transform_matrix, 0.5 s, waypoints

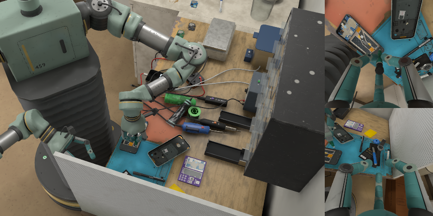R 411 -30 141, 71 50 -50, 49 -86 -15, 36, tips 0 -26 146, 23 13 147, -22 12 146. L 373 174 93, 0 0 -100, 87 49 0, 6, tips 0 14 146, 10 -5 146, -8 -3 146. Base. Camera 1015 -79 1259, -50 29 -82, 48 87 1
right matrix: 0.505 0.494 0.708 0.411 0.143 -0.857 0.496 -0.030 0.851 -0.149 -0.503 0.141; gripper: 0.036; thumb: 0.000 -0.026 0.146; index: 0.023 0.013 0.147; middle: -0.022 0.012 0.146
left matrix: -0.491 0.871 0.001 0.373 0.871 0.491 0.004 0.174 0.002 0.003 -1.000 0.093; gripper: 0.006; thumb: 0.000 0.014 0.146; index: 0.010 -0.005 0.146; middle: -0.008 -0.003 0.146
base: 0.000 0.000 0.000

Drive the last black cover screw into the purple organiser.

right thumb: 0.000 -0.025 0.146; index: 0.022 0.013 0.146
left matrix: -0.974 -0.225 -0.003 0.376 -0.225 0.974 0.003 0.169 0.002 0.004 -1.000 0.090; gripper: 0.034; thumb: 0.000 -0.020 0.122; index: -0.021 0.018 0.117; middle: 0.021 0.019 0.117
